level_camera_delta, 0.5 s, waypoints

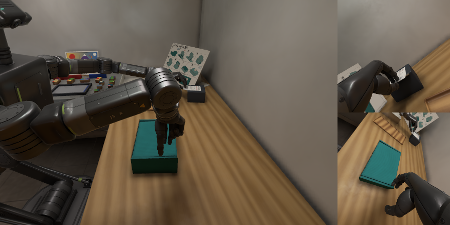R -16 372 429, -6 97 -23, 23 24 94, 59, tips 15 10 124, 24 84 125, 6 84 125, -10 40 66, -21 39 59. L 94 453 1099, 67 74 -5, -74 67 6, 4, tips 15 -37 125, 24 -56 126, 6 -56 126, -10 -40 66, -21 -39 59. Base. Camera 539, 0 51 86, 100 1 0

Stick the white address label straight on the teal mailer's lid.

R500500500500500500501t500500500i500500500m500500500r500500500l500500500 L500501500500500500496t503469486i496516493m499513492r500500495l501499495 B500500500
